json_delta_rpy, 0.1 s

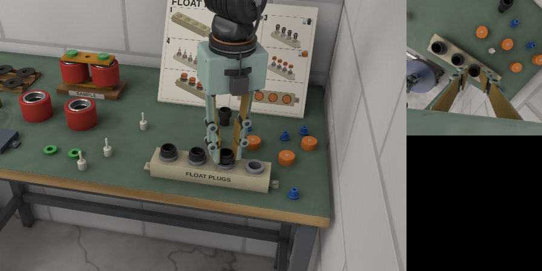R 691 -493 84, 0 0 -100, 42 -91 0, 35. Base. Camera -65 -571 661, 80 14 -58, 18 -98 2

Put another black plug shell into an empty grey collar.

{"arm": {"position": {"x": 0.0, "y": 0.0, "z": -1.5}, "grip": 0.16}}
